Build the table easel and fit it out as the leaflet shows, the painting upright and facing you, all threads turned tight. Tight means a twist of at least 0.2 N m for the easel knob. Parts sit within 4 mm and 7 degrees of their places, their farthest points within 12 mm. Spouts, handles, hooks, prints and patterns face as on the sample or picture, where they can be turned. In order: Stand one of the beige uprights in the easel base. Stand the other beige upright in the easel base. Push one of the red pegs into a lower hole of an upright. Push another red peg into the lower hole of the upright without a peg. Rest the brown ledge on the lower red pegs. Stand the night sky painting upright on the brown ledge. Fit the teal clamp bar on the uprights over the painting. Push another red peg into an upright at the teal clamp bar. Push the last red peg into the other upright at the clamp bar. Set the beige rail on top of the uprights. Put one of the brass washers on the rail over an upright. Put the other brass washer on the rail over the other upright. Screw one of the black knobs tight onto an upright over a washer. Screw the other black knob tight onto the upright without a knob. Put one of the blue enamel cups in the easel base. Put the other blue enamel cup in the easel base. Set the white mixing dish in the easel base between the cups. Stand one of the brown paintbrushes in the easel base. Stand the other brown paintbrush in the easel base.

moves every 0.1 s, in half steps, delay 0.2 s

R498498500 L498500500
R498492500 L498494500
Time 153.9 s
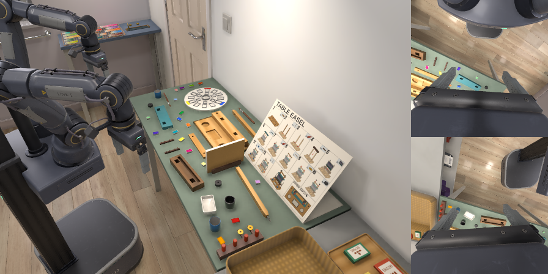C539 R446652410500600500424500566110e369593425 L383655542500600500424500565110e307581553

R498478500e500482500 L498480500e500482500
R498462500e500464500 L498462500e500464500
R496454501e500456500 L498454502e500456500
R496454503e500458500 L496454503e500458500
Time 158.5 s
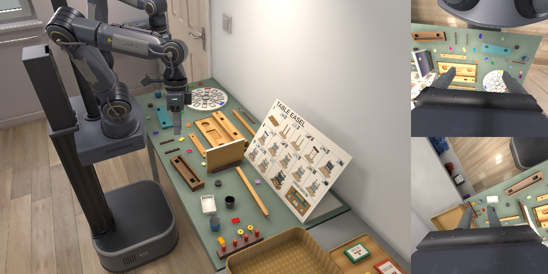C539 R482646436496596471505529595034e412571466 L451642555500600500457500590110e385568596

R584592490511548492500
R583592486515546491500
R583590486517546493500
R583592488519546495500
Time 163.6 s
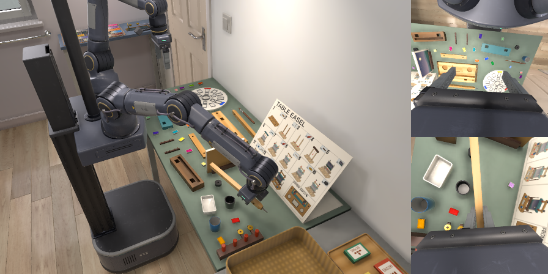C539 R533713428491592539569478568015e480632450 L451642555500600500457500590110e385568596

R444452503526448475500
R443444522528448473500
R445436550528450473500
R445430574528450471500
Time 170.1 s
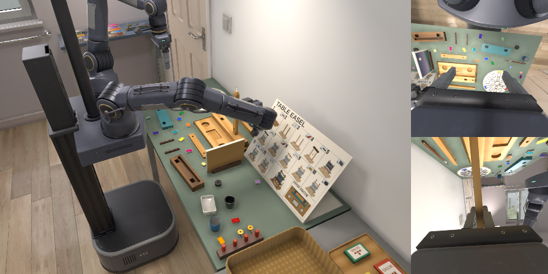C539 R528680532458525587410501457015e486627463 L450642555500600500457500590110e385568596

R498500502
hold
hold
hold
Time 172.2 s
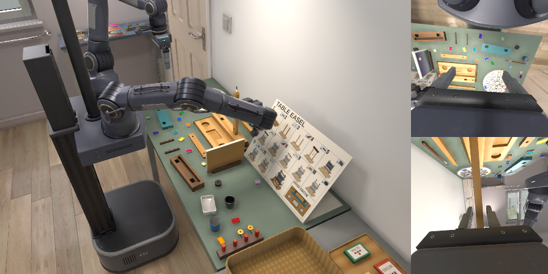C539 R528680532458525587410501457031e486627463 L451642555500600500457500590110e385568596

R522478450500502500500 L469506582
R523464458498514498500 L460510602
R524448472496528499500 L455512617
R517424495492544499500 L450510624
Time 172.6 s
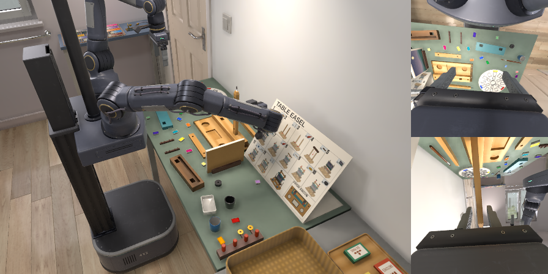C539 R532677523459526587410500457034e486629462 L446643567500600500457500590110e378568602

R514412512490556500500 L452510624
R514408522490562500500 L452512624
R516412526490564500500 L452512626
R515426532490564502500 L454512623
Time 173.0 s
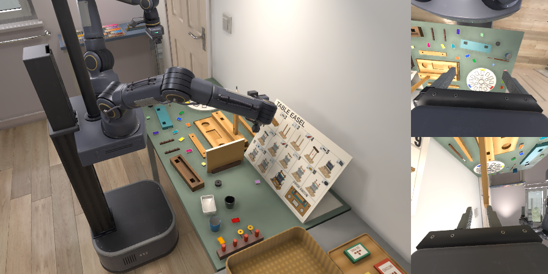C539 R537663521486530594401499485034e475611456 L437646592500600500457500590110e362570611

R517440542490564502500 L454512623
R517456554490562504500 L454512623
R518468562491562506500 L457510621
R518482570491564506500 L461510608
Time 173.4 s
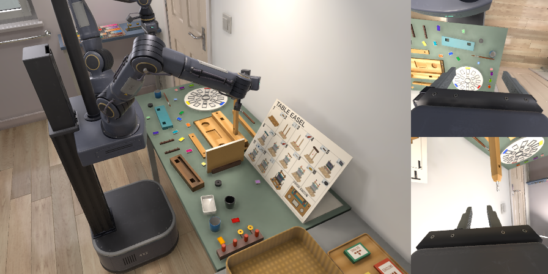C539 R540647528529537588405499532034e456589458 L427648618500600499457501590110e351572613

R516494574491564506500 L466508589
R514506573491564508500 L476504561
R513518565493564509500 L486502535
R509534555493566509500 L493500517
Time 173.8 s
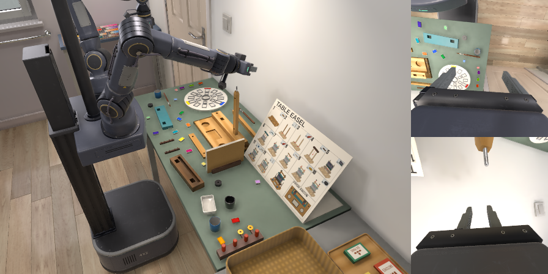C539 R544643543563545563430499571034e450581467 L418651641500600499457501590110e349572612

R509548541495564509500 L497500509
R507560527497564509500
R502574514497564509500
R496588503498566511500
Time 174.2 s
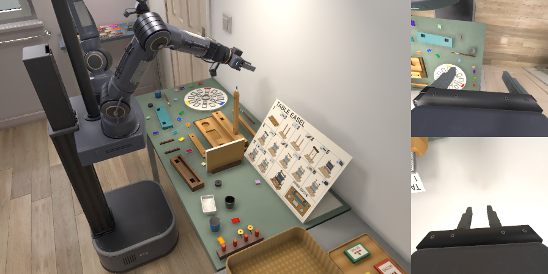C539 R547651556582553523474498597034e464585485 L417651646500600500457500590110e349572612

R495596497500564510500
R495598493502564510500
R495598493502564510500
R493596495504562510500
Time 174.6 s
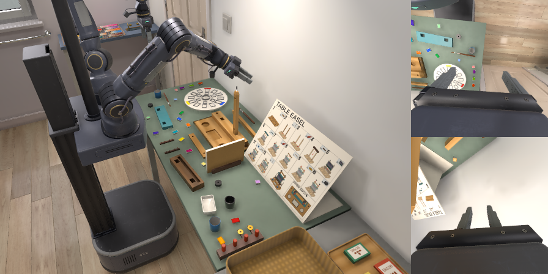C539 R547668557580558488516499599034e474594501 L417651647500600500457500590110e349572612

R491596495505562507500
R489598498505562507500
R490598500507562507500
R490588500507556507500
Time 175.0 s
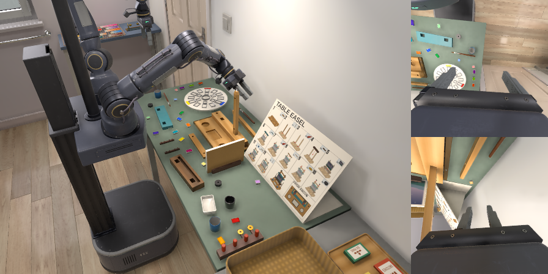C539 R545692556559565452564499577034e484618524 L417651647500600500457500590110e349572612

R490578500507550505500
R494554501505536503500
R496532501502522502500
R498514498502510500500
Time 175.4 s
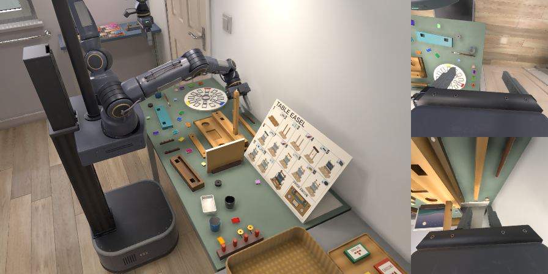C539 R543709556535569437587500549034e485634533 L417651647500600500457500590110e349572612

R498508498502504500500
hold
R500502498
hold
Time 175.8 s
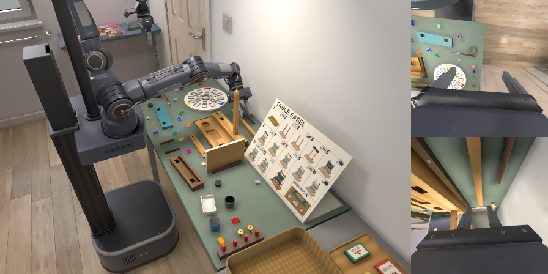C539 R543714557527570434592500538034e485642536 L417651647500600500457500590110e349572612

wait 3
L497498496
R499498496
L497496494
R499500496
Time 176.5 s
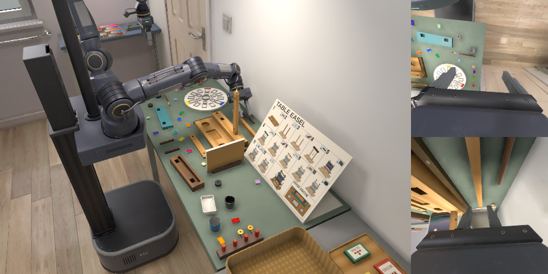C539 R543714557527570435592500539034e485642536 L417651646500600500457500590110e349572612

R499500496
L498500498
R500500498500502500500
R499510496
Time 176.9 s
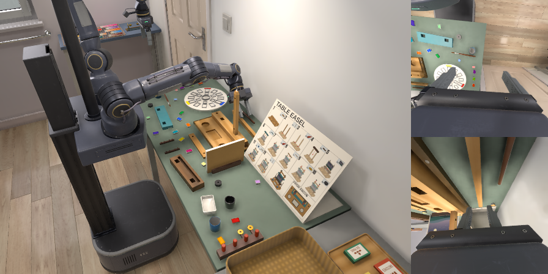C539 R543714556527570435592500539034e485642536 L416651646500600500457500590110e349572612

R501522492
R506536487
R506546485
R504546485
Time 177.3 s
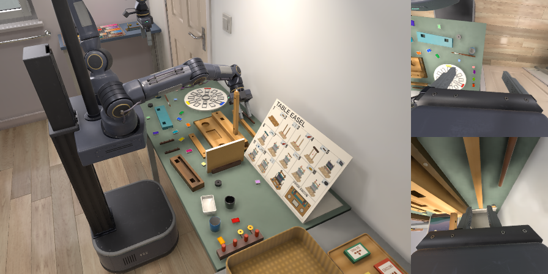C539 R543717556527570434593500538034e485644536 L416651646500600500457500590110e349572612

R504540487502500500500
R502528489
R501518492
R499508496
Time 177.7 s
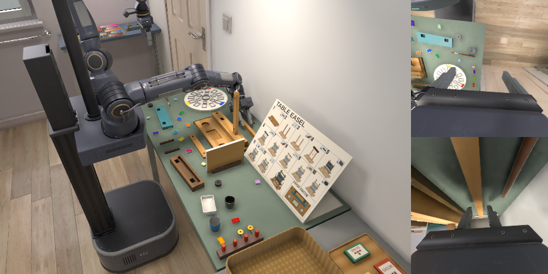C539 R545726553527571434593500538034e486650536 L416651646500600500457500590110e349572612

hold
hold
R500498498500500500466
hold
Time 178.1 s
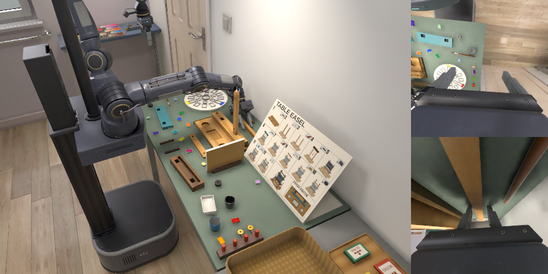C539 R545729552527571435593500538034e486652536 L416651646500600500457500590110e349572612

hold
hold
hold
hold
hold
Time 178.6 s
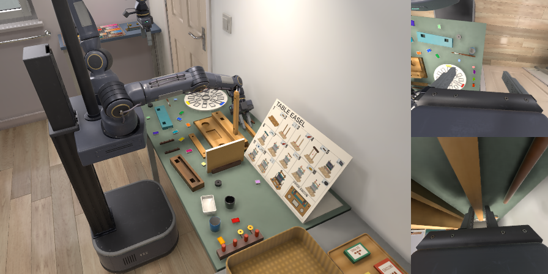C539 R545729552527571435593500538015e486652536 L416651646500600500457500590110e349572612

hold
R498482498
R496464501500502500500
R487446508504506499500
R472438517508512501500
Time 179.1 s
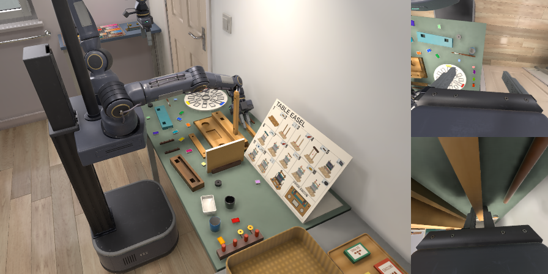C539 R545727552527571435593500538015e486649535 L416651646500600500457500590110e349572612

R455426532512522500500
R437418547516532499500
R426414555518536499500
R423408560520538499500
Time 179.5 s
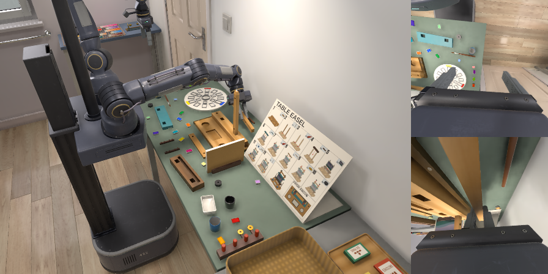C539 R540715556521574436596498529015e486641534 L416651646500600500457500590110e349572612

R423408560520538499500
R423408560518538499500
R423410560518538499500
R423410560520538499500
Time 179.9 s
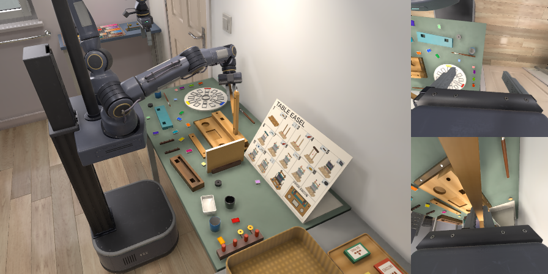C539 R522694571504584445600494498015e482627536 L416651646500600500457500590110e349572612

R425408559522540498500
R429410559522542496500
R436422551523548492500
R446436539524552488500
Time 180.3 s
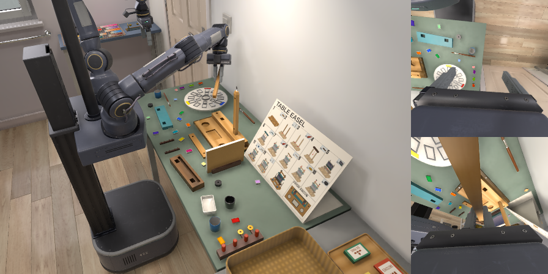C539 R508677582493590457596495473015e479619536 L416651646500600500457500590110e349572612

R465460520524554484500
R483480505521556480500
R500502490518556477500
R513516480516556475500
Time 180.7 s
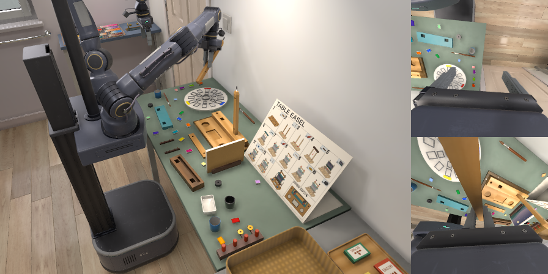C539 R496664591489597477579495439015e476609531 L416651646500600500457500590110e349572612

R520522472516556475500
R522524472514554475500
R521526470512554474500
R523526468510556472500
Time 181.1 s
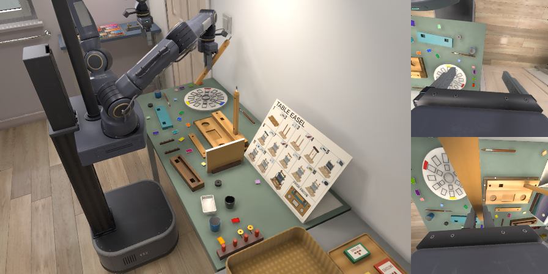C539 R499667587502600494543494410015e476599515 L416651646500600500457500590110e349572612

R522524464505556471500
R522524464501554471500
R522524464497554472500
R522524462493556473500
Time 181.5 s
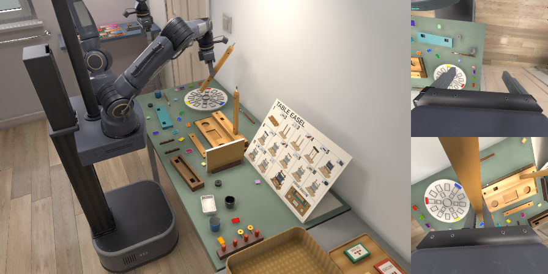C539 R503672582518598496507494400015e473595511 L416651646500600500457500590110e349572612

R520524460489556471500
R517522459487554472500
R517522459485556472500
R517520459486556474500
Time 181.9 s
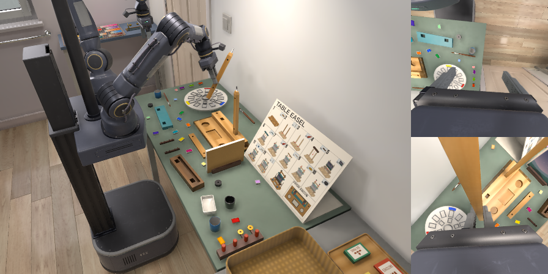C539 R508678574533593481466493406015e470593515 L416651646500600500457500590110e349572612

R515522459486554474500
R514520461486554474500
R509516466484552476500
R504514475485544482500
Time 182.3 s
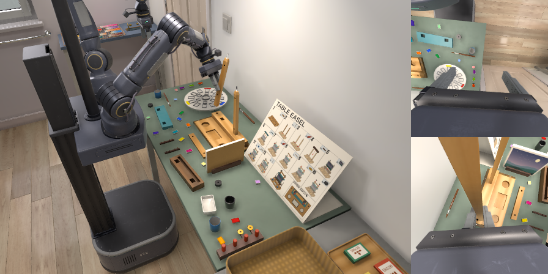C539 R512683566538582458431495428015e469596525 L416651646500600500457500590110e349572612

R501524484488532488500
R499534492493518495500
R497534496
R499524496
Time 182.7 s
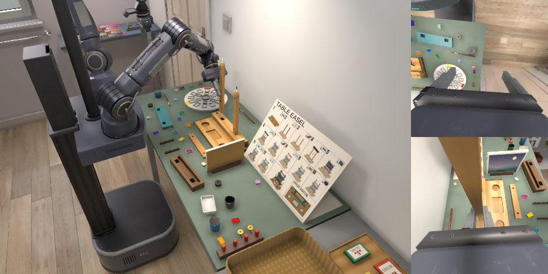C539 R514687560532572438411500454015e470604535 L416651646500600500457500590110e349572612

R499516496
R498508498
R498504498
hold
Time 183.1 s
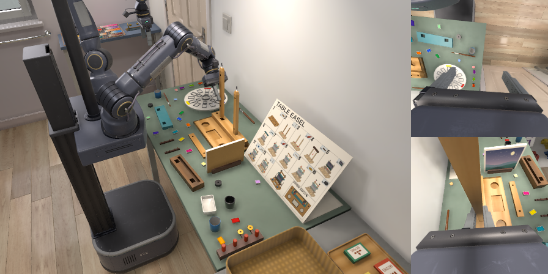C539 R514693560530571436410500457015e471608537 L416651646500600500457500590110e349572612

R500500498
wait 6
R500500498500500498500
R502504498
R502508498
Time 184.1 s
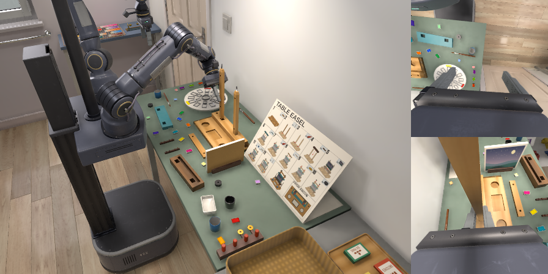C539 R514694560530571436410500457015e472608537 L416651646500600500457500590110e349572612

R500508498
R498508498
R498510498
R500510498
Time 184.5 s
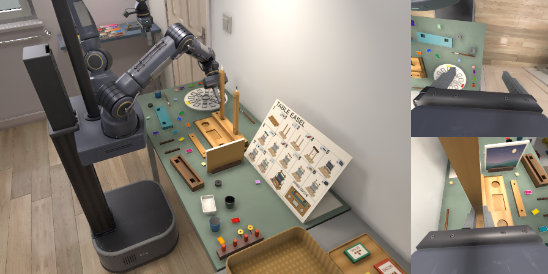C539 R514696560531571436410500457015e472609538 L416651646500600500457500590110e349572612

R500512498
R499514496
R499514496
R499514496
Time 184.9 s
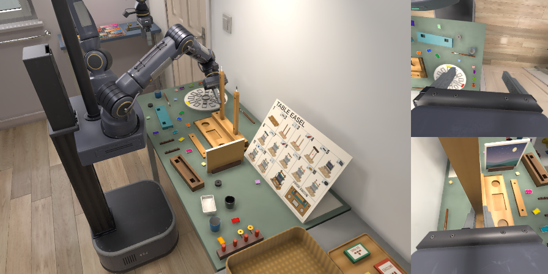C539 R514697560531570436410500457015e472610539 L416651646500600500457500590110e349572612

R500516498
R500516498
R499516496
R499514496
